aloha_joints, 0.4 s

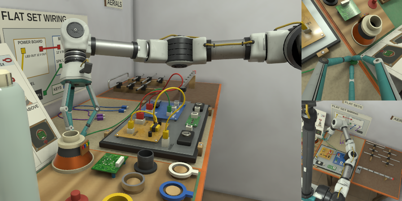R joints 103 0 -72 41 -82 92 -168, 696 183 762, -23 38 -89, 87 49 -1, 14, tips 0 -6 199, 6 4 200, -23 13 199. Torso joints 118. Base. Camera 315 671 1042, 32 -90 -29, -94 -34 1
[1.801, 0.001, -1.258, 0.722, -1.429, 1.610, -2.935, 0.08, 0.000, -0.006, 0.199, 0.006, 0.004, 0.200, -0.023, 0.013, 0.199, 0.118, 0.000, 0.000, 0.000]

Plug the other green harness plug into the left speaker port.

[1.798, 0.003, -1.258, 0.733, -1.430, 1.607, -2.928, 0.08, 0.000, -0.006, 0.199, 0.006, 0.003, 0.200, -0.024, 0.014, 0.199, 0.118, 0.000, 0.000, 0.000]
